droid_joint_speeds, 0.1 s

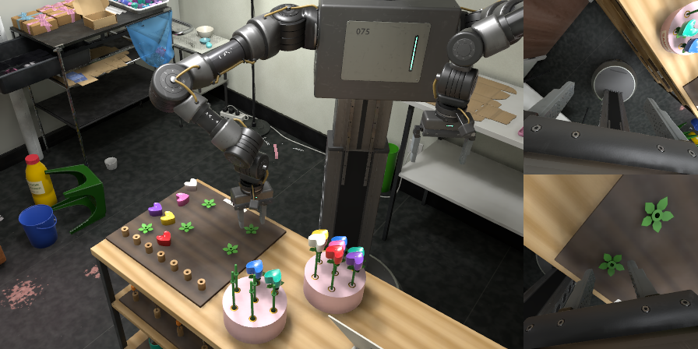R joints 78 51 -123 122 -56 -28 -49, 339 -339 51, 0 0 -100, 38 -92 0, 52. L joints 127 14 -121 136 -51 12 -153, 364 131 321, 0 0 -100, 0 -100 0, 110. Torso joints 894. Camera 1430 -232 1043, -80 -6 -60, -7 100 0

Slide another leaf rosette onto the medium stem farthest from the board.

[-0.12, -0.03, 0.00, -0.12, 0.11, -0.05, -0.11, 0.53, 0.00, 0.00, 0.00, 0.01, 0.00, 0.00, 0.01, 0.00, -0.001]
